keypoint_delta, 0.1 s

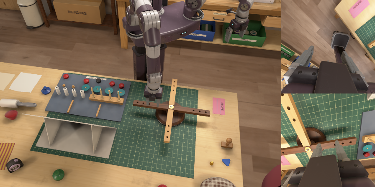R 61 1171 863, 1 100 0, -98 0 18, 46. L 551 998 1222, 0 100 0, -91 0 -42, 94. Base. Camera 1311, -1 78 62, 100 1 0

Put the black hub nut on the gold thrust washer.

R437499499498501501498500501 L499500500501500499501499499 B500500500
